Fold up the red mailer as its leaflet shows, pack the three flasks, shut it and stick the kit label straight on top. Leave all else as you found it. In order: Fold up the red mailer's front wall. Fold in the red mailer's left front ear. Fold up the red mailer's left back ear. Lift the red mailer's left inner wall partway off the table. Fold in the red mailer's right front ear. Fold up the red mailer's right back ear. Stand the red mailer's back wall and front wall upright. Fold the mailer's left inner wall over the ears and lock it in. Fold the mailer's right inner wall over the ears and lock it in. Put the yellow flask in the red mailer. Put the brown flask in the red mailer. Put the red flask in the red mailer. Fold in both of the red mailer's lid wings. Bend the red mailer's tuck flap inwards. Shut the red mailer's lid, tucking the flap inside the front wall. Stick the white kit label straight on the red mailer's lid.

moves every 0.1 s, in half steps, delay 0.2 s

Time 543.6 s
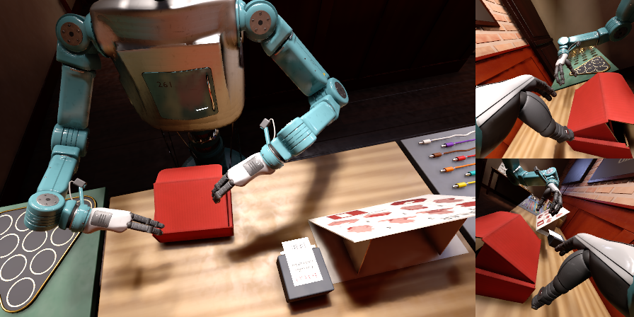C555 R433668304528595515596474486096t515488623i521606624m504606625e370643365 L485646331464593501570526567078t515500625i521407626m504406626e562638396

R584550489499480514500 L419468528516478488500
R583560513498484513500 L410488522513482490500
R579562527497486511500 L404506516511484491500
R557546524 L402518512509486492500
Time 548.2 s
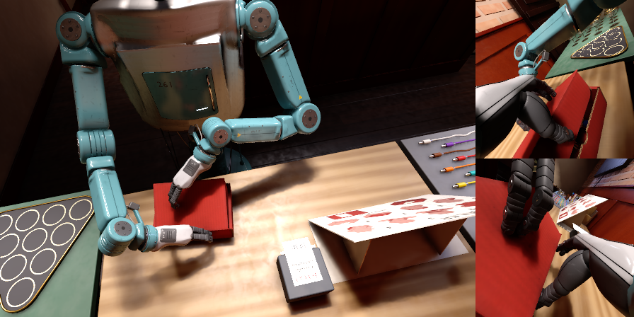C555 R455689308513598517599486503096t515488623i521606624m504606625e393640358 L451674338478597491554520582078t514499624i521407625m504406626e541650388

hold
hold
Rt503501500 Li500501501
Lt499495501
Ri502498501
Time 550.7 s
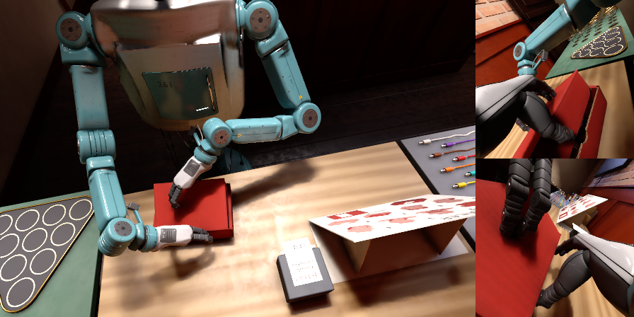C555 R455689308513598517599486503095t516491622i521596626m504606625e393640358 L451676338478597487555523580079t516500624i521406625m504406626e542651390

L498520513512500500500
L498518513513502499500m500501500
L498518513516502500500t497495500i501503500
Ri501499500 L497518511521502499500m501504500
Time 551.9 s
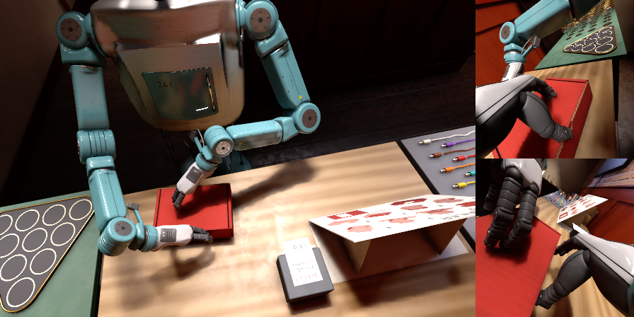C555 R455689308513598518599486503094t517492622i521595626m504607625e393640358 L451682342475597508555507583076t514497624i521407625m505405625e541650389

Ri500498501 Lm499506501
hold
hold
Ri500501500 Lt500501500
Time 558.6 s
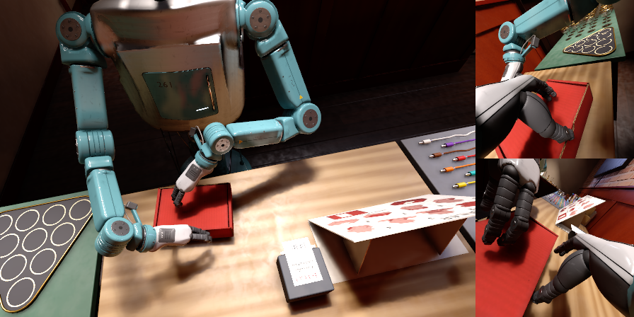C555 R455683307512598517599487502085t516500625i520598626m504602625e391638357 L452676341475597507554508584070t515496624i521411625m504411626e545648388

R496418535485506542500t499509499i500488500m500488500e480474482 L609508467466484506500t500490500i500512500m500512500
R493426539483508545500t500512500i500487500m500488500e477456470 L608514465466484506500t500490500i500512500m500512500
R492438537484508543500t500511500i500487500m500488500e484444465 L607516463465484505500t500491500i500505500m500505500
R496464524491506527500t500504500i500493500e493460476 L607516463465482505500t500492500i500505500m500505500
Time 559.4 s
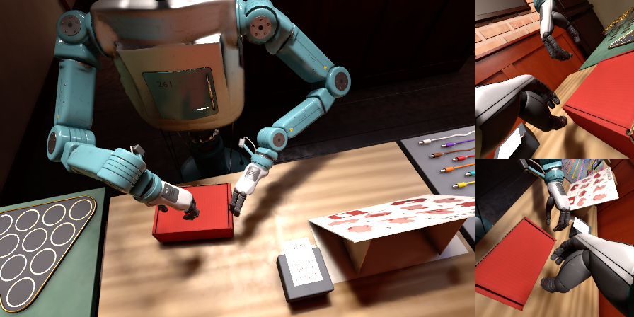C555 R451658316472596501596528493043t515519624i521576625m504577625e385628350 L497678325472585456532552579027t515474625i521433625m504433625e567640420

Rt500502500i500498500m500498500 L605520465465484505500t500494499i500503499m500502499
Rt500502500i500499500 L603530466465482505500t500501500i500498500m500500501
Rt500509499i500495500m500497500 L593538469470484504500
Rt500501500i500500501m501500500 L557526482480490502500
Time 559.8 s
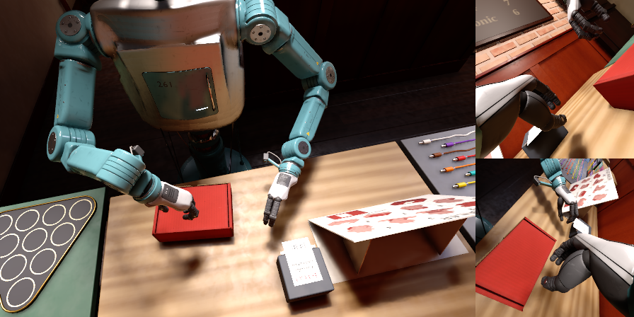C555 R451658316473596502596527493037t515521624i521573625m504575625e385628350 L522682316476568431520573565021t515471624i521435625m504434625e555651432

Rt500508499i500495500m500497500
Rt500495500i500502500m500499500 L501498497m500500499
Rt500496501i500502500
hold
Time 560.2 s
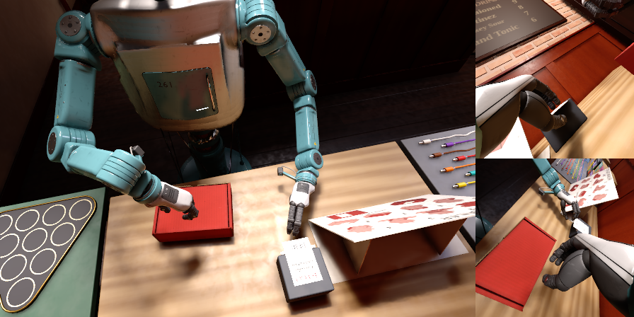C555 R451658316473596502596527493029t515527624i521569625m504573625e385628350 L530685313479561424517579559024t515473624i521433625m504434626e548655431

hold
Rt500499500
hold
L503500489t500496500i500503500m500504500
L506500468
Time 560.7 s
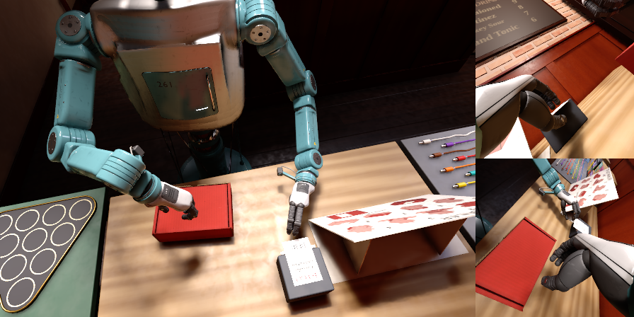C555 R451658316473596502596527493036t515522625i521572626m504572625e385628350 L530685313479562424517579559024t515473624i521433625m504434625e548655431

L509500457t500496500i500503500m500504500
L508500460t500496500i500503500m500504500
L505500474i500503500m500504500
L503500486t500497500i500503500m500504500
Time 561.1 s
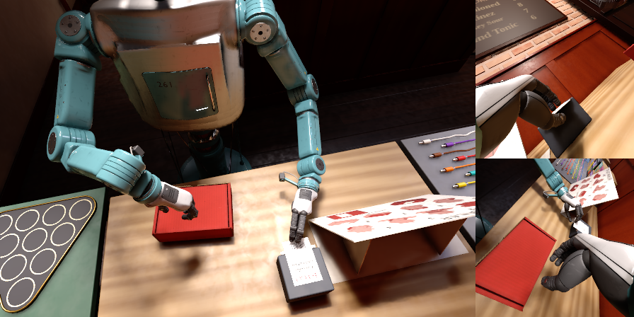C555 R451658316473596502596527493036t515521624i521572626m504572625e385628350 L532685305479561424517579559014t515467624i521437625m504439625e549655424

Lt500497500i500504500m500504500
Lt500497500m500504500
L500500500t500496500i500504500m500499500
Li500504500m500499500
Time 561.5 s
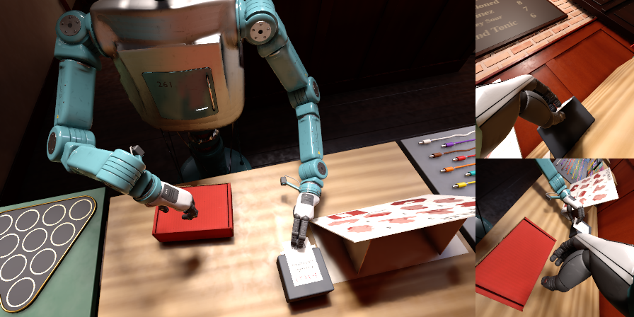C555 R451658316473596502596527493036t515521624i521572626m504572625e385628350 L532685304479561424517579559007t516464624i521441625m504443626e549655422

Lt499496500i500504500
Lt499496500i500499500
Lt499495500
Lt500497499i500503499m500501500
L501494497t501491496i500509497m500504498
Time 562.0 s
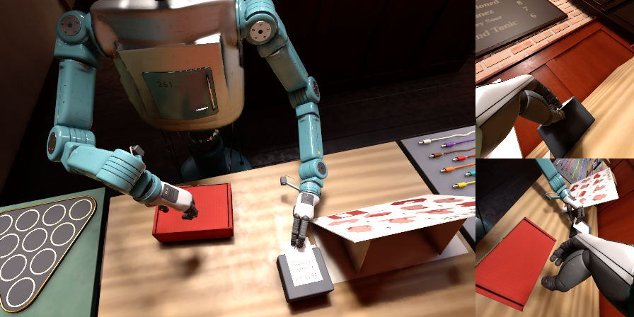C555 R451658316473596502596527493036t515521624i521572626m504572625e385628350 L532685304479562424517579559005t515462625i521443625m504441625e549655422

L500482496t502485493i499513495m500506497
L501474497t502483493i499513495m500506497
L499472498t501486495
L498460501i500513495
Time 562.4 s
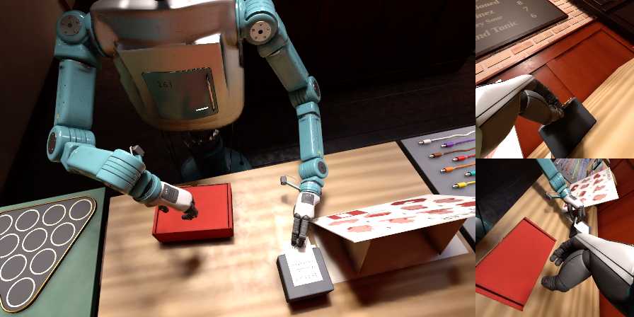C555 R451658316473596502596527493036t515521624i521572626m504572625e385628350 L532682303479561424516579559000t515457623i520445625m504446623e551654422

L499440503
L501428502i499511496
L500424500m500504498
L484428508499500503500
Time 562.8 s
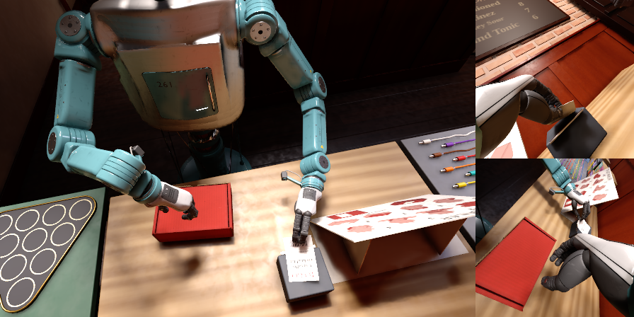C555 R451658316473596502596527493036t515521624i521572626m504572625e385628350 L532670304479562424517579559000t515456623i521447625m504445624e558649424

L457436517500500504500
L429452529500502507500
L408472537500502512500
L398488541500502512500
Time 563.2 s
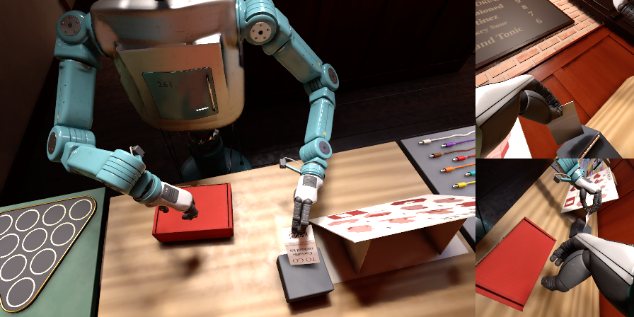C555 R451658316473596502596527493036t515521624i521572626m504572625e385628350 L523657307477561424514579560000t515457623i520447625m504445624e562645425

L396494540500502512500
L394496541500502512500e440542520
L395496543501502513500
L397496542503502512500
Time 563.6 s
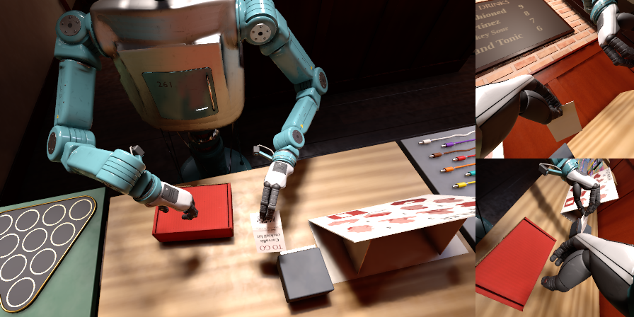C555 R451658316473596502596527493036t515521624i521572626m504572625e385628350 L501655316471559425508580560000t515457623i520447625m504445624e550654430

L397498542502502511500
L394498541500502512500
L394496541500502512500
L395502543502502511500t502489496
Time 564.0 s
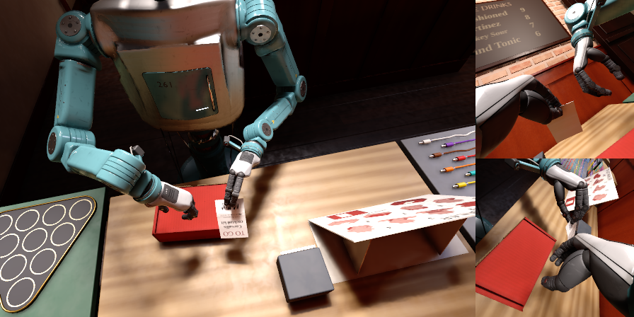C555 R451658316473596502596527493036t515521624i521572626m504572625e385628350 L478654325465557426501580561000t515457623i520447625m504445624e532662436

L397514542503502512500
L421518532501502509500
L460510515
hold
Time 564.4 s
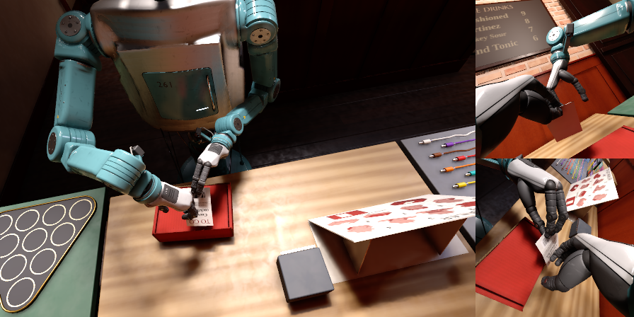C555 R451658316473596502596527493036t515521624i521572626m504572625e385628350 L458656333460555426496579561000t515457623i520447625m504445624e509663446

L502502499501500502500
hold
hold
Le518502491
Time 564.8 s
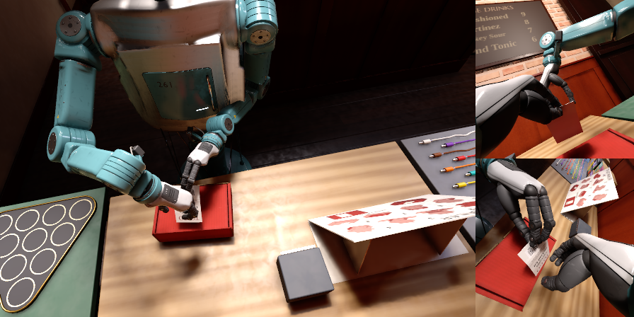C555 R451658316473596502596527493036t515521624i521572626m504572625e385628350 L456656333460555427495579561000t515457623i520447625m504445624e508663446

Le532504483
Lm501505498e542506477
Le548506471
Le554504465
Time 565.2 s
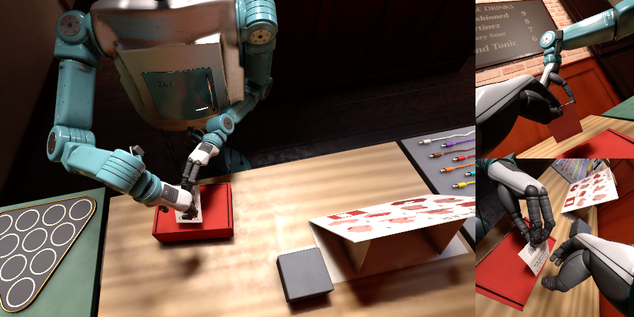C555 R451658316473596502596527493036t515521624i521572626m504572625e385628350 L456656333460555427495579561000t515457623i520447625m504445624e513663443

Le557502459
R501516502 L500510500504492502500e528502473
R501540502 L498520501509482506500e489502497
R499538503 L496530505507484508500e482502509
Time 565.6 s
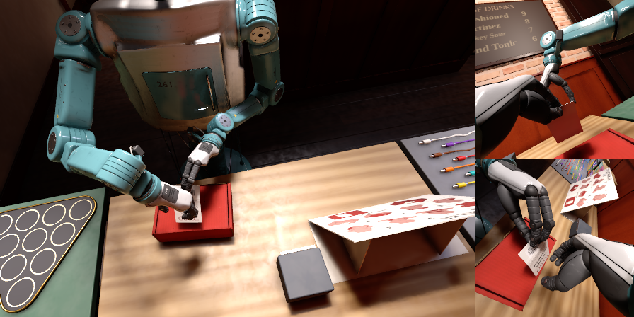C555 R451658316473596502596527493036t515521624i521572626m504572625e385628350 L457657333460555426495579561000t515457623i520447625m505446624e523664436

R499518503 L496538512e495498515
L499542517e501496521
L500542523
R504510502500498493500 L498540524
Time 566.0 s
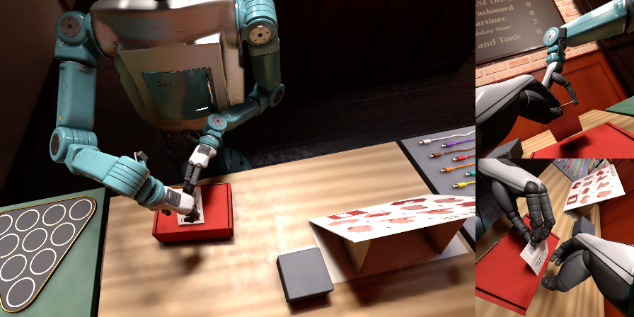C555 R452664317473596502596527493036t515521624i521572626m504572625e384631352 L456665335464556425486576563000t515457623i520447625m505446624e520664439

R509524506500494484500 L498542524
R511532510500492477500 L499542522
R511534510499490475500 L500542519
R513534511499490475500 L498530513
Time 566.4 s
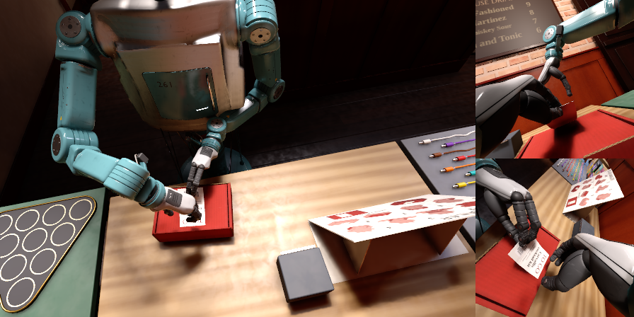C555 R453667318480598501598520496036t515521624i521572626m504572625e382635355 L456672340464556425486576563000t515457623i520447625m505446624e522663443

R513534511499490475500 L499514505t503490496m500505497
R509524506500494481500 L500504500
R504512502
Lt502488496m500506497
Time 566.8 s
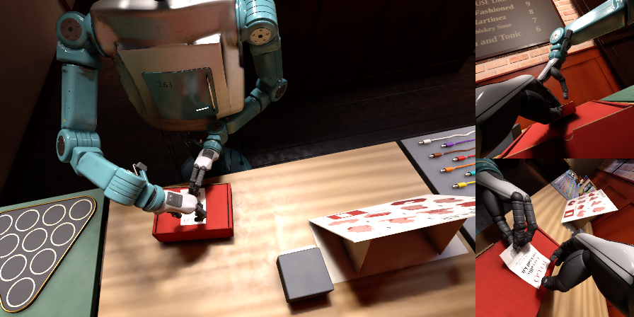C555 R456675320499600500600501503036t515521624i521572626m504572625e379641360 L456678342464556425486576563000t515457623i520447625m505446623e523663443

hold
Lt502489496i500509496m500505497
R500514504 Lt501495498i500504498m500502499
R501532509 Lt500501500i499500500m501500500
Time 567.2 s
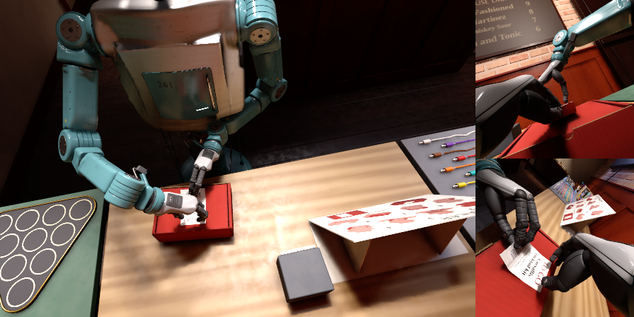C555 R457675320500600500600500503036t515521624i521572626m504572625e379641360 L456678342464556425487576564000t515457623i520447625m504446623e523663443

R499540510 L501502497i500499500m500499500
R499534503 L501506495t500502500i500498500m500498500
R500514500 L501506495t500502500i500498500m500497500
R498494501 L501504497t500504500i500496500m500496500
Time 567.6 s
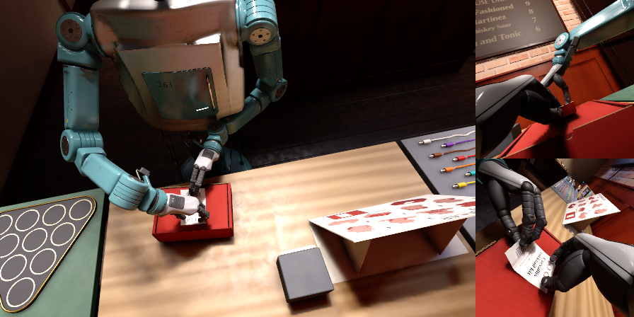C555 R457681321500600500600500503036t515521624i521572626m504572625e379643362 L456678341464556425487576564000t515459624i520446625m505445624e523663442

R498490520 Lt500510500i500493500m500494501
R496492544 Lt500511500i501494500
R496506544 Lt499512501i501495501
R498520520 Lt499509501m500498501
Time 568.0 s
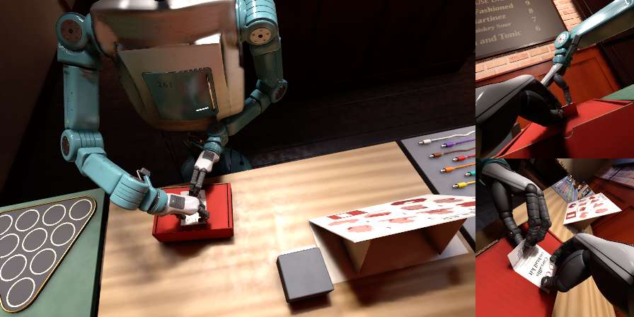C555 R456680326500600500600500503036t515521624i521572626m504572625e377645364 L456678341464556425487576563012t515467623i520439625m505439624e523663442

R501524502
R499524498
L499502503t501500500
R497526499m500501501 L499502510t501498500
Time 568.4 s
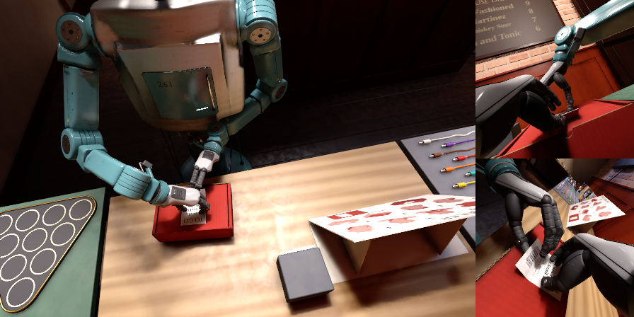C555 R457682328500600500600500503037t516520624i521571625m504572625e376646366 L456678341464556425487576563023t514475624i521437626m505437625e523663442

Rt499502500 L498502515t501497500
L498502520t502497500
Rt499503500i499502500 L498500524t502497500
Ri499503500 L500498528t503498500
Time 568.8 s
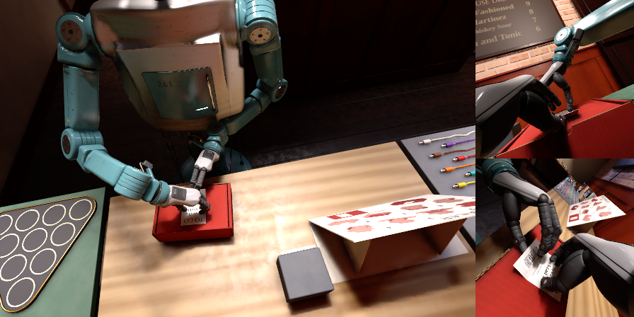C555 R457682328500600500600500503037t516520624i521571625m504571625e376646365 L456679343465556425486576563020t513472625i521437626m505437625e523663442

Rt498504500m500502501 L503496531t503498500
L507496524t501499500
Rt497504500 L511494519
Rm500502502 L517494520
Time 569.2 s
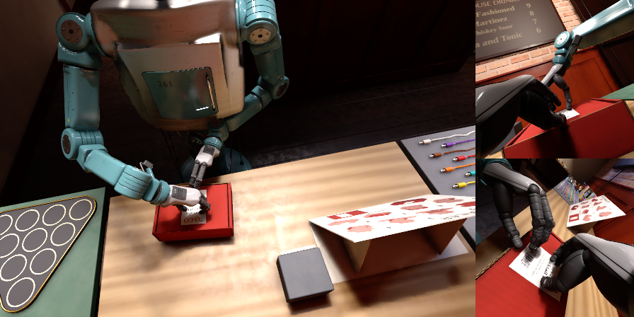C555 R457682328500600499600500503037t516520624i521572625m504572625e376646366 L456679348464556425487576563018t516470625i521437626m505437625e526661446

Ri500502501 L514494515
Rm500502502
Rt496504500
Ri501502501
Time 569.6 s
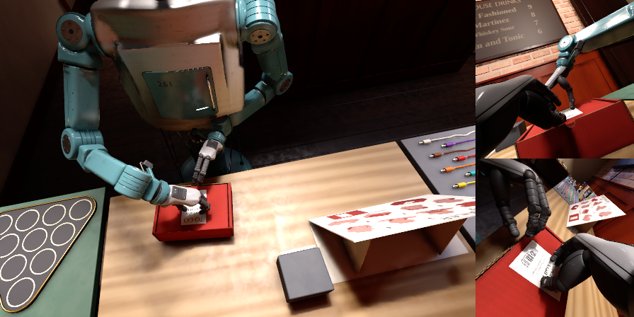C555 R457682328500600499600500503037t516520625i521572625m504572625e376646366 L459677352464556425487576564018t516470625i521437626m505437625e529659449

Rm500503502
Rt496504499
Rt495505499i501502500
L501500495
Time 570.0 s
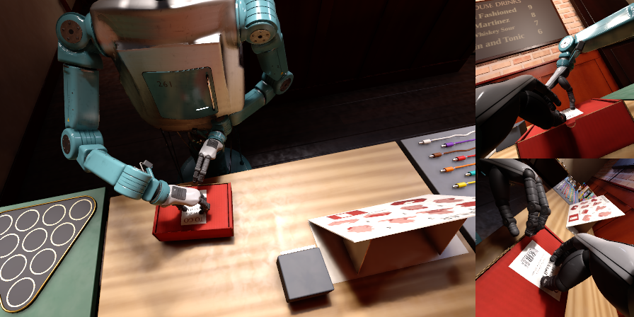C555 R457682328500600499600500503037t516521625i521572626m504572625e376646366 L459677352464556425487576563018t516470625i521437626m505437625e529659449

hold
Rm499504501
hold
Ri500501500
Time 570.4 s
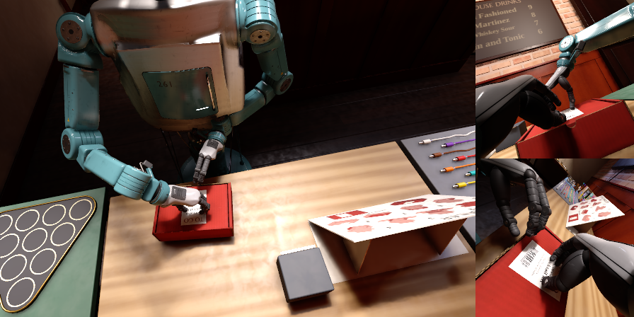C555 R457682328501600499600499503035t513523624i521573626m504572625e376646366 L459677352464556425487576563018t516470625i521437626m505437625e529659448

R497520499t499502500 L513498499t499503500i500497500m500496500
R496502500 L549482500t499509500i500491500m500491500
R495488508t500501500 L584470503t500514500i500486500m500486500
R495488531t501498500i500499500 L599464501t500517500i500483500m500483501
R494494553t502497500m501499500 L599464498t500514499i500487499m500487500
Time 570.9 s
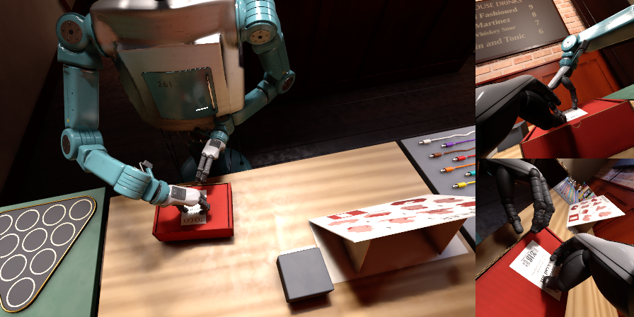C555 R456681328500600500600500503035t512525624i521574626m503574626e375646365 L466675352464556425487576564028t515475625i521431626m504431625e537656450

R492500561t502497500m501497499 L600466495500498500500
R493506554i500499500 L601468493t500504500i500497500
R495516531t501499500 L601468493
R499518510 L587472494
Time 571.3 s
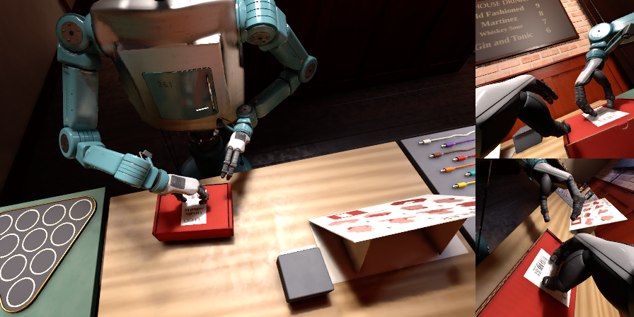C555 R455680339500600500600500503037t514522624i521573625m504573626e370649371 L487667351464556426486576564059t515490624i521416625m504416625e556643451

R500502500 L549484496
R497486499500502504500
R490482499500506519500
R484488500501512532500
